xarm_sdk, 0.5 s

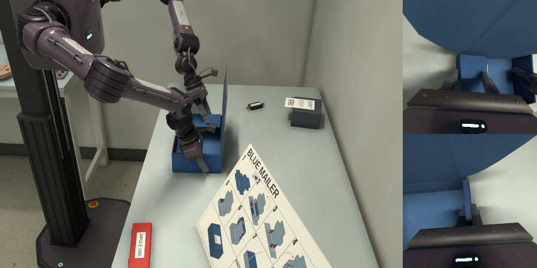R 529 -144 823, 39 4 -92, 11 -99 0, 9. L 504 84 883, 43 -26 -86, -2 -96 28, 56. Base. Camera 699 -1261 1702, -13 82 -55, 99 16 0
right.set_servo_cartesian([529.2, -144.0, 822.7, 179.9, -23.0, 6.6])
right.set_gripper_position(69)
left.set_servo_cartesian([503.5, 84.2, 883.2, 162.1, -25.0, 6.4])
left.set_gripper_position(430)
base.move(0.0, 0.0, 0.0)

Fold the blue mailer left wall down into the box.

right.set_servo_cartesian([530.6, -143.1, 817.7, 180.3, -25.1, 6.0])
right.set_gripper_position(0)
left.set_servo_cartesian([503.3, 80.5, 881.2, 162.1, -24.9, 6.2])
left.set_gripper_position(427)
base.move(0.0, -0.1, 0.0)
